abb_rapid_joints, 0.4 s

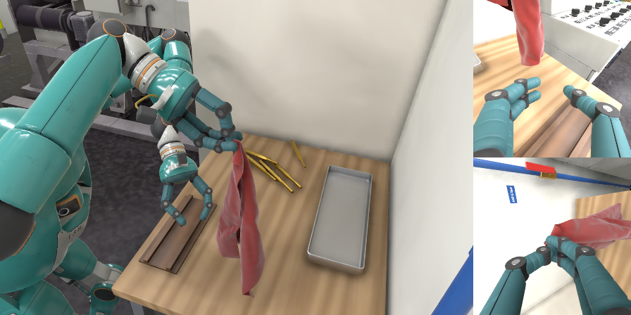R joints 149 64 -71 102 -110 106 78, 563 -167 1272, 81 -26 -53, -51 15 -85, 0, tips 0 2 142, 12 -1 146, -12 -4 143. L joints 136 63 -102 130 -140 27 -13, 466 -74 994, 40 -75 -52, -88 -47 0, 34, tips 0 26 146, 12 -25 147, -12 -25 147. Torso joints 384. Base. Camera 606 -624 1583, -6 80 -60, 100 8 1
T_ROB_R: MoveAbsJ [148.8,63.9,-71.0,102.4,-110.3,106.5,77.6], vmax, fine, tool0;
T_ROB_R: g_MoveTo 0.0;
T_ROB_R: Set_thumb [0.0,2.2,141.7];
T_ROB_R: Set_index [11.5,-0.9,146.2];
T_ROB_R: Set_middle [-11.5,-4.3,142.9];
T_ROB_L: MoveAbsJ [136.4,62.6,-101.6,130.3,-140.3,26.7,-13.0], vmax, fine, tool0;
T_ROB_L: g_MoveTo 33.7;
T_ROB_L: Set_thumb [0.0,25.8,145.6];
T_ROB_L: Set_index [11.5,-25.1,146.6];
T_ROB_L: Set_middle [-11.5,-24.8,146.6];
Set_torso [384.0];
Set_base [0.0,0.0,0.0];

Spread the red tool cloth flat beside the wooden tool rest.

T_ROB_R: MoveAbsJ [148.8,61.9,-71.2,100.8,-110.8,106.5,78.0], vmax, fine, tool0;
T_ROB_R: Set_thumb [0.0,18.2,131.3];
T_ROB_R: Set_index [11.5,-17.7,135.7];
T_ROB_R: Set_middle [-11.5,-16.0,136.4];
T_ROB_L: MoveAbsJ [136.4,62.7,-101.6,130.3,-140.3,26.6,-13.0], vmax, fine, tool0;
T_ROB_L: g_MoveTo 34.3;
T_ROB_L: Set_thumb [0.0,26.5,145.3];
T_ROB_L: Set_index [11.5,-25.2,146.6];
T_ROB_L: Set_middle [-11.5,-25.4,147.0];
